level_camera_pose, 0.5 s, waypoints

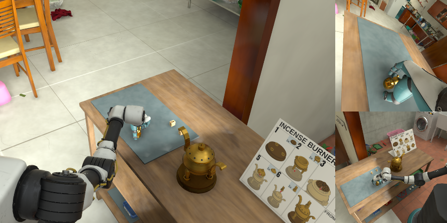R -85 1064 1122, 0 100 0, 14 0 99, 47, tips 15 15 124, 24 78 125, 7 78 125, -10 40 66, -21 39 59. Base. Camera 1088, 3 64 77, 100 -5 0
R479766530500600500514500599047t500500500i500500500m500500500r500500500l500500500 B500500500

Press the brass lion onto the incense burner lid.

R479766530500600500514500599037t500505500i500495500m500495500
